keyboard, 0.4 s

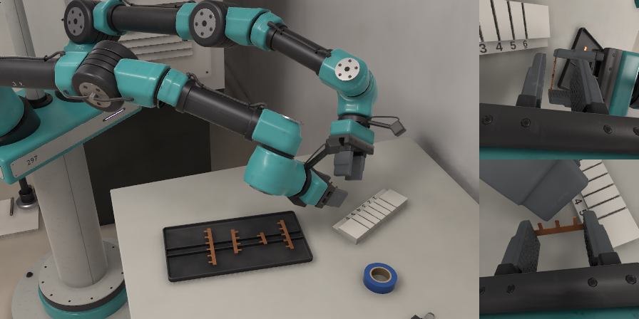R 192 726 909, 73 56 39, 47 0 -88, 51. L 227 688 921, -15 66 -73, -71 -59 -39, 30. Camera 798, 0 58 82, 100 0 0

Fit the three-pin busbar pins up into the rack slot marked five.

R> x6 L> a2 f14 s2 k4 j6 x17
